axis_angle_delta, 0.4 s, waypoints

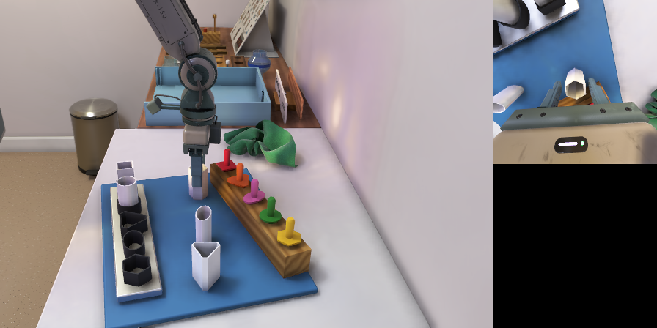R 561 28 69, -1 0 -100, 27 96 0, 53. Base. Camera 427 -801 552, 24 84 -48, 97 -26 3

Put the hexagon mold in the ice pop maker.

position: 0.1 0.0 -0.9; rotation: -0.03 -0.98 -0.18 0.2
